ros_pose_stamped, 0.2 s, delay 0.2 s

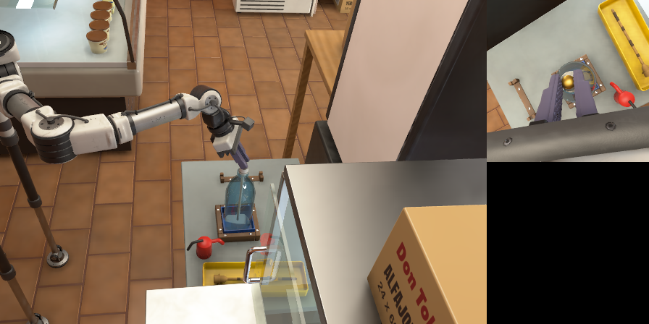R 908 -140 293, 50 -10 -86, -21 -98 -1, 15. Camera 811 -1041 1196, 8 70 -71, 100 -2 8
pose: {position: {x: 0.9082, y: -0.1402, z: 0.2933}, orientation: {x: 0.959, y: -0.102, z: 0.265, w: 0.025}}
gripper: {position: 0.0154}

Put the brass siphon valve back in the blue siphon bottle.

pose: {position: {x: 0.9083, y: -0.1402, z: 0.2933}, orientation: {x: 0.959, y: -0.102, z: 0.264, w: 0.025}}
gripper: {position: 0.0367}
